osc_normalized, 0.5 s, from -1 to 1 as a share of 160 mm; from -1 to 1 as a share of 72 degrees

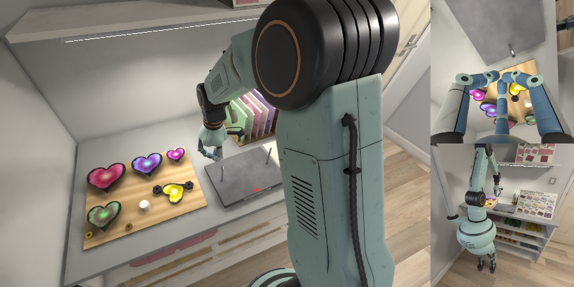R 459 -30 1015, 1 0 -100, -53 85 0, 4, tips 0 -14 143, 7 4 142, -7 4 142. Base. Head -27 46. Camera 41 174 1562, 62 -31 -72, -45 -89 0

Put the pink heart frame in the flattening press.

[0.000, 0.000, 0.000, 0.000, 0.000, 0.000, 0.69, 0.000, 0.010, 0.003, 0.016, 0.009, 0.006, -0.016, 0.009, 0.006, 0.037, -0.022, -0.074, 0.000, 0.000]
